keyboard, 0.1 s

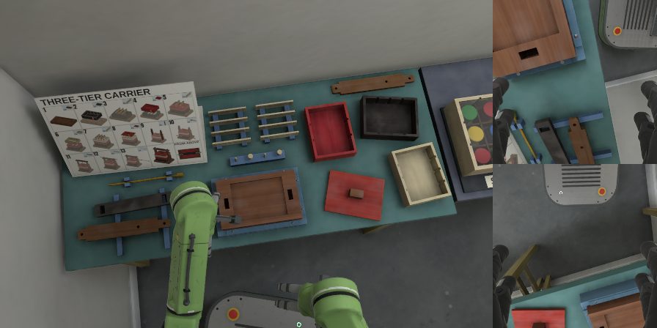R 142 1047 -35, -3 100 -1, -99 -3 15, 126, tips 18 -74 147, 18 74 147, -18 74 147, -18 -74 147. L -109 1090 147, 0 100 0, -14 0 -99, 126, tips 18 74 147, 18 -74 147, -18 -74 147, -18 74 147. Base. Camera 1235, -1 96 26, 100 1 0

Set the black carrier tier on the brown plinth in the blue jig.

R> d1
